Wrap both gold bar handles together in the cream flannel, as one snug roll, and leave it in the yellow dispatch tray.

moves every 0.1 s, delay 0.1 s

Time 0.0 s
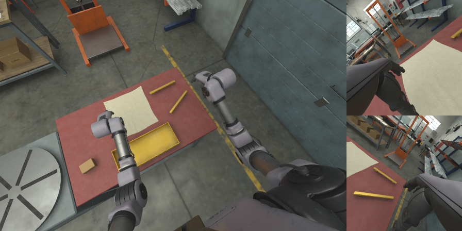C569 R536663356500600500452500588096t515488623i526605624m505606625r484606622l460602603e579644266 L411695318500600500547500412096t515512623i526395624m505394625r484394622l460398603e463638228

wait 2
Lr501511501l500502501
Lr504542494l505524507
Lr505563467l511553495
Lr504552447l512561468
Lr501525456l508541453
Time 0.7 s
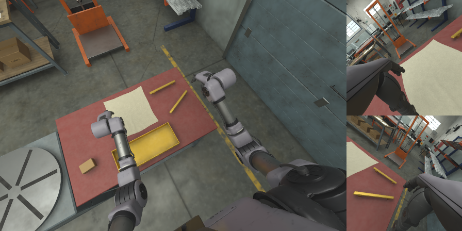C569 R536663356500600500452500588096t515488623i526605624m505606625r484606622l460602603e579644266 L411695318500600500548500412096t515512623i526395624m505394625r487435615l466423610e463638228

Lr500505477l502512464
Lr500501493l499499484
Lr500500495l500499494
Ll500500496
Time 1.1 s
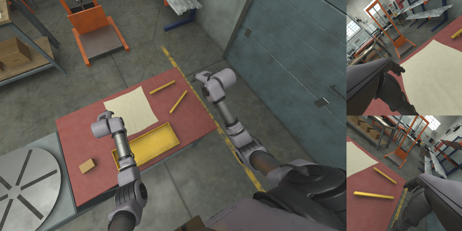C569 R536663356500600500452500588096t515488623i526605624m505606625r484606622l460602603e579644266 L411695318500600500548500412096t515512623i526395624m505394625r489461570l473462563e463638228

Rr501490501l500498501
Rr504458494l505476507
Rr505436467l511447495
Rr504447447l512439468
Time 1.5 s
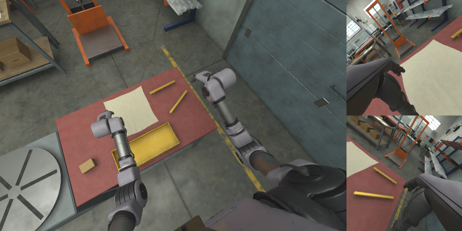C569 R536663356500600500452500588096t515488623i526605624m505606625r485592623l461597606e579644266 L411695318500600500547500412096t515512623i526395624m505394625r489460567l473462560e463638228

Rr501475456l508459453
Rr500496477l502488464
Rr500499493l499501484
Rr500500495l500501494
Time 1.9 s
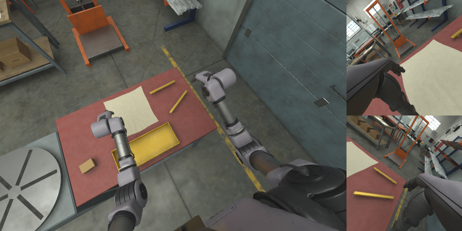C569 R536663356500600500453500588096t515488623i526605624m505606625r489540572l473536566e579644266 L411695318500600500547500412096t515512623i526395624m505394625r489460567l473462560e463638228

Rr500501496l500500496 B501504502
B504514506
B508527511
B511540516
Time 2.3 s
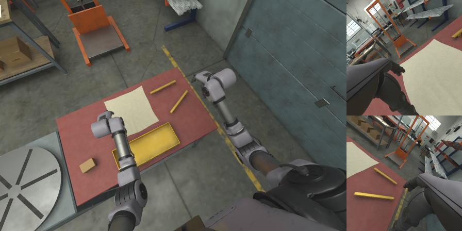C569 R537663357500600500452500588096t515488623i526605624m505606625r489540566l473538560e579644266 L411696318500600500548500412096t515512623i526395624m505394625r489460567l473462560e462638228

B513550520
B515557524
B516560525
B516560525
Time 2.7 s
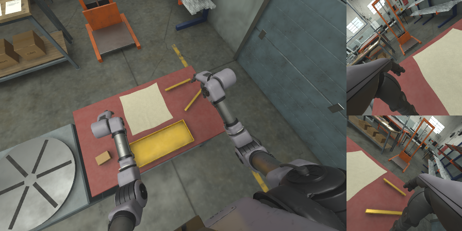C569 R536663356500600500452500588096t515488623i526605624m505606625r489540566l473538560e579644266 L410695318500600500548500412096t515512623i526395624m505394625r489460567l473462560e463638228

B515557523
B513549520
B511540517
B507527512
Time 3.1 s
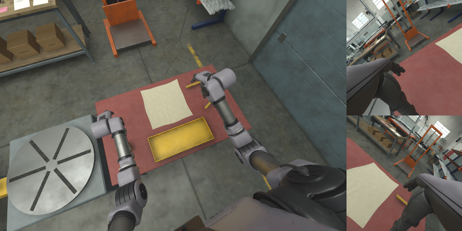C569 R536663356500600500453500588096t515488623i526605624m505606625r489540566l473538560e579644266 L410695318500600500547500412096t515512623i526395624m505394625r489460567l473462560e463638228

B503513506
hold
hold
hold
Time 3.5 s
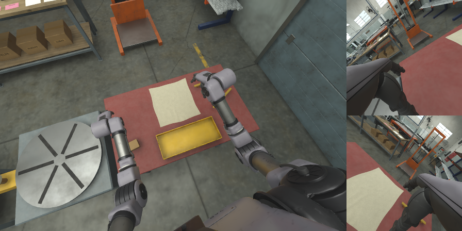C569 R536663356500600500453500588096t515488623i526605624m505606625r489540566l473538560e579644266 L411695318500600500547500412096t515512623i526395624m505394625r489460567l473462560e463638228

hold
hold
hold
R505500502500499500500t500502501i500498501m500498500 L494498499499502501500t500498501i500502501m500502500
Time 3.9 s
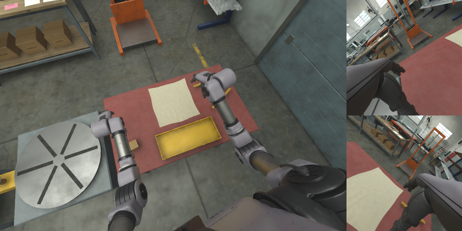C569 R536663356500600500452500588096t515488623i526605624m505606625r489540566l473538560e579644266 L411695318500600500547500412096t515512623i526395624m505394625r489460567l473462560e463638228

R511500504499498501500t500505501i499495501m500494500 L487494499499504503500t500494501i499505501m500506500
R519499507499497502500t500509501i499491501m500491500 L484488503498509504500t500491501i499509501m500509500
R527499509499496502500t500510501i499490500m500489500 L486484508498514505500t500490501i499510500m500511500
R531498511498495502500t500511500i499490500m500489500 L493479517499519505500t500490500i499510500m500511500
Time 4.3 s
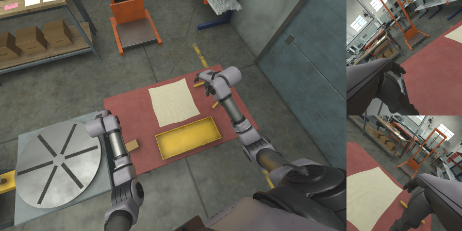C569 R542663358498600499449500586089t515495624i525598626m505599625r489540566l473538560e586641268 L405692319495600498539500408089t515505624i525402626m505401625r489460567l473462560e460637229

R533499512498494502500t500511500i499490500m500489500 L502477523500522505500t500489500i499510500m500511500
R534498513498494503500t500511500i499490500m500489500 L505474527501524505500t500489500i499510500m500511500
R534499512498494503500t500511500i499489500m500489500 L504475526501525506500t500489500i499511500m500511500
R534499512498494503500t500512500i499489500m500489500 L500475524502524507500t500499500i500501500m500503500
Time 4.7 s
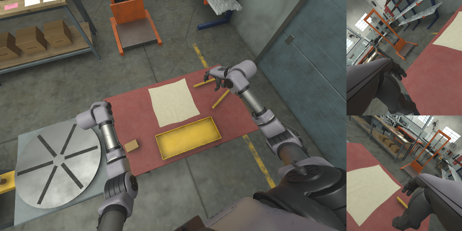C569 R556663363496600496442501582063t515508624i524585626m505586625r489540566l473538560e606630273 L405682329487599501507502400063t515492624i524415626m505415625r489460567l473462560e455633235

R533499512498494503500t500503500i500499500m500499500 L496475523503523507500t500494500i500501500m500502500r500500499l500500499
R534498512498494503500t500507499i500498499m500497499r500500498l500500498 L494475522504523508500t500501500i500501500m500501500l500501500
R533499511498494503500t500499500i500498500m500498500r500499500l500499500 L493476521505523509500t500496500i500505500m500505500l500500501
R533499512498495502500t500503500i500495500m500495500l500500501 L495476520506522509500t500496500m500505500l500500501
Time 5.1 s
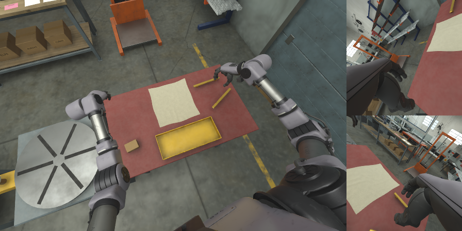C569 R570662368492599492435501576048t515516624i523579625m505579625r489540565l473538559e618616278 L403672339478597512473505404055t515488625i524418626m505418625r489460566l473463559e449626242

R532499512498495502500t500502500i500498500m500499500r500500501l500500501 L495477520507522509500i500504500
R531499511498494503500t500508499i500497499m500497499r500501498l500501498 L495477519508521509500t500498500i500502500l500500499
R530499510498494502500t500501500i500499500m500499500r500501500l500500499 L495479518507519509500t500494499i500504499m500504499r500500499l500500498
R522499508499496501500t500502500i500498500m500498500 L498485513506514507500t500501500i500501500m500501500r500500501l500500499
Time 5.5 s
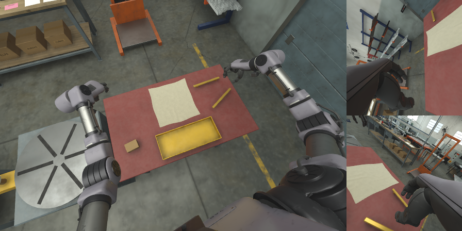C569 R584662373489599489429500570040t515521624i523575625m505576625r489540565l473538558e622609282 L401662348471591529444509418047t515484624i523422626m505423625r489460566l473463560e443619247

R514499506499498501500t500497501i500501501m500500501l500500501 L498490509504509504500t500499500r500500501
R508500502l500500501 L499496504502505502500t500501500r500500501l500500501
Ri500501500 Lm500499500
hold
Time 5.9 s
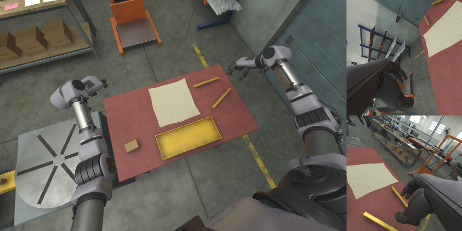C569 R589661375488598487427500568042t515518625i523576626m505575625r489541566l473538559e620607285 L401658351470588537434509426045t515483624i523423626m505424625r489460566l473463559e440614250

hold
R499501500
R500503500 L500503500
R500508500e500508500 L500508499e500509499
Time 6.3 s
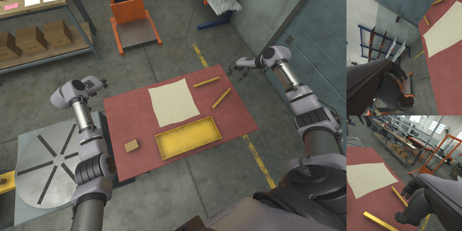C569 R589662374488598487427500568042t515518625i523575625m505575626r489541566l473537559e620607285 L401658351470588537434509426045t515483624i523423626m505423625r489460566l473463559e440614250

R500513500e501514500 L500513499e500516499
R500519500e501519500 L500519499e500521500
R500522500e500522500 L499522501e500521500
R500527500e498525500 L500527501e500522500
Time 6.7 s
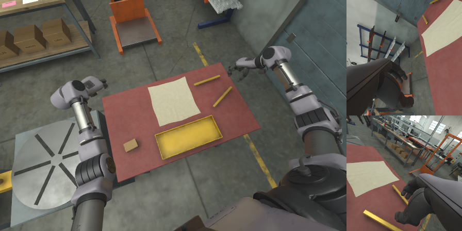C569 R589662375488598487427500568042t515518625i523575625m505575626r489541566l473537559e620606285 L401658351470588537434509426045t515483624i523423626m505423625r489460566l473463560e440613249

R500526500e498524500 L500526500e500522500
R500524500e499523500 L500524499e500522499
R500523500e500522500 L500523500e500522499
R500521500e501521500 L500520500e501522500
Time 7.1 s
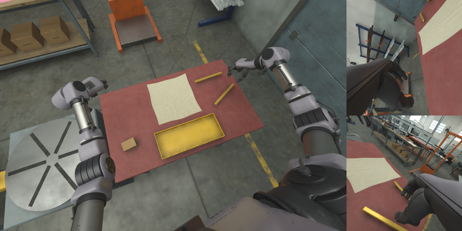C569 R589663375488598487427500568042t515518625i523575625m505575626r489541566l473537559e619607285 L401660351470588537434509426045t515483624i523423626m505423625r489460566l473463560e440613249

R500522500e500522500 L500522500e501523500
R500522500e500522500 L500523500e500522500
R500521500e500521500 L500522500e500522500
R500521500e500521500 L500521500e500522500
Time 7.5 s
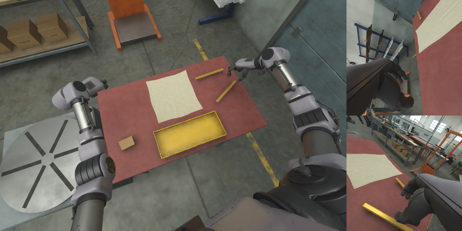C569 R589664374488598487427500568042t515518625i523575625m505575626r489541566l473537559e619607285 L401660351470588537434509426045t515483624i523423626m505423625r489460566l473463560e440613249

R500521500e500521500 L500521500e501522500
R500521500e500521500 L500521500e501521500
R500521500e500521500 L500520500e500522500
R500521500e500521500 L500521500e500522500
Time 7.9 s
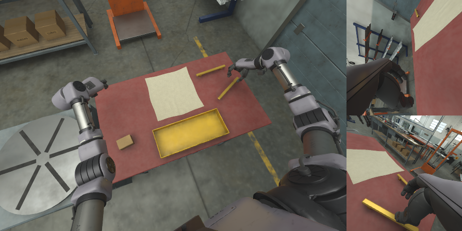C569 R589663374488598487427500568042t515518625i523575625m505575626r489541566l473537559e619607285 L401660351470588537434509426045t515483624i523423626m505423625r489460566l473463560e440613249

R500521500e500522500 L500522500e500522500
R500521500e500521500 L500522500e500522500
R500522500e500522500 L500522500e500522500
R499520500e501520500 L500519500e501522500
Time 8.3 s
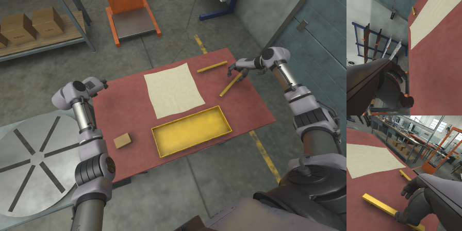C569 R589663374488598487427500568042t515518625i523575625m505575626r489541566l473537559e619607285 L401660351470588537434509426045t515483624i523423626m505423625r489460566l473463560e440613249

R500515500e503518500 L500515500e501522500
R500510500e503512500 L500510500e501516500
hold
L500500501
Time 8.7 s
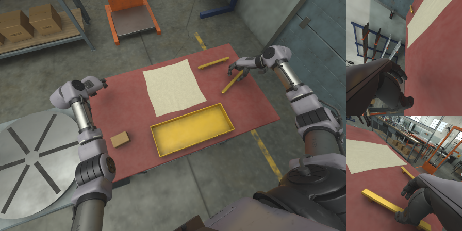C569 R589661374488598487427500568042t515518625i523575625m505575626r489541566l473537559e620607285 L401658351470588537434509426045t515483624i523423626m505423625r489460566l473463560e440614250

hold
hold
hold
R501505498t500503500i500499500m500498500
R502511496t500506500i500495500m500494500
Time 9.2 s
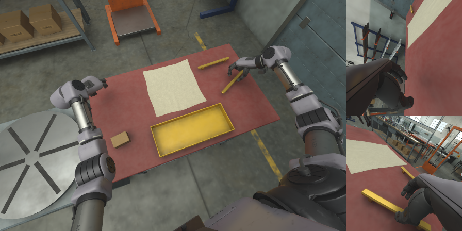C569 R589661374488598487427500568042t515518625i523575625m505575626r489541566l473537559e620607285 L401658351470588537434509426045t515483624i523423626m505423625r489460566l473463560e440614250

R501517495501500500500t500510500i499492500m500491500
R501519497t500511500i499489500m500489500
R500515499t500505500i499490500m500494500
R500510500t500505500i500495500m500494500
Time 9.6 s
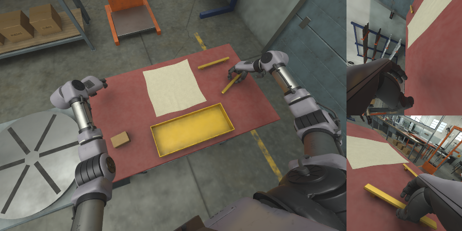C569 R589666373488599488427500568029t515525625i523570625m505568626r489541566l473537559e620609284 L401658351470588537434509426045t515483624i523423626m505423625r489460566l473463560e440614250

R500505500500500500500t500501499i500500499m500499499
Rt500507498i500498499m500496499r500500499l500500499
Rt501510497i500495499m500495498r500500497l500500497
Rt501512497i499494499m500494498
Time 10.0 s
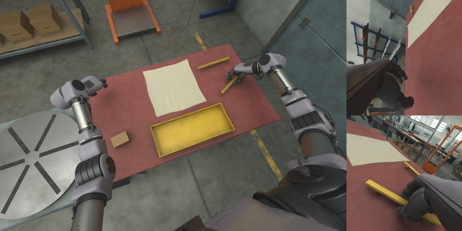C569 R590670373488599488427500568017t515531624i522563625m505562625r489541566l473537559e618611284 L401658351470588537434509426045t515483624i523423626m505423625r489460566l473463560e440614250

Rr500500497
R500499501t501508498r500500497l500500498
R500495501t500503499i500496499l500500498
R500490500t500499500r500500497l500500498
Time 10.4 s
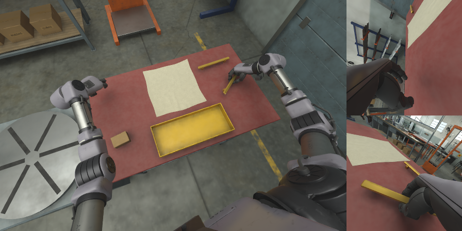C569 R589670373488599488427500568003t516540622i522559624m505556623r489541562l473537556e618611284 L401658351470588537434509426045t515483624i523423626m505423625r489460566l473463560e440614250

R500483500t500498501i500498500m500500501r500501497l500500498
R501478500t500498501i500500501m500501501l500501498
R501479501i500501501
R500486500m500501501r500500501l500501500
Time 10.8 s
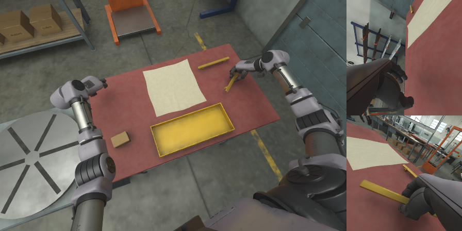C569 R589664373488599488427500568006t515537623i521558625m505556624r488541558l473538554e622607284 L401658351470588537434509426045t515483624i523423626m505423625r489460566l473463560e440614250

R499493500t500499500r500500502l500500502
Rr500499503
R500499500r500499503l500500503
Rr500499503
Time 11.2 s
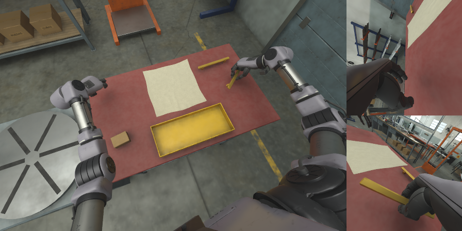C569 R589660373488599488427500568009t515535624i522559625m505558625r488541560l473538555e623605284 L401658351470588537434509426045t515483624i523423626m505423625r489460566l473463560e440614250

R501500501
R502500504502498499500r500500499l500500499
R504499509504495497500t500499500i500501500
R507499515507491495500m500501500
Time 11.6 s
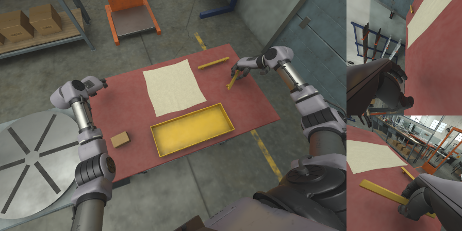C569 R590660373489599489426499568009t515534624i522559625m505558625r489540563l473538556e623605284 L401658351470588537434509426045t515483624i523423626m505423625r489460566l473463560e440614250

R509500520508489493500t500499500i500501500m500502500
R509503519507490494500t500499500i500501500m500502500
R508507516506492495500t500497500i500503500m500504500
R506509510t500492500i501508500m500508500r500500501l500500501
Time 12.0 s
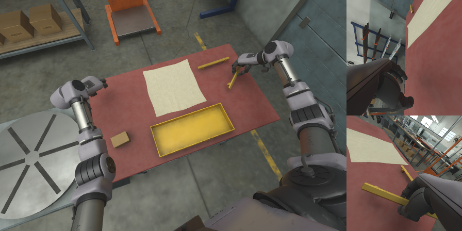C569 R593661381497600498418499557013t515532624i522561625m505559625r489540561l473538555e615608290 L401658351470588537434509426045t515483624i523423626m505423625r489460566l473463560e440614250

R503507506t500489500i501510500m500511500r500500503l500499503
R501505502t500488500i501511500m500512500r500500504
Ri501508500m500509500l500499503
Rr500500502
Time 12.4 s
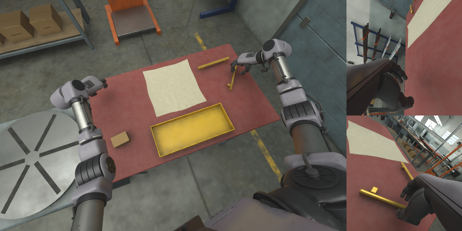C569 R595664384500600500416500554033t515522624i523571625m505570625r489540564l473538558e611609293 L401658351470588537434509426045t515483624i523423626m505423625r489460566l473463560e440614250

Rl500500501
hold
hold
R499500501500496500500
R498501502500492500500
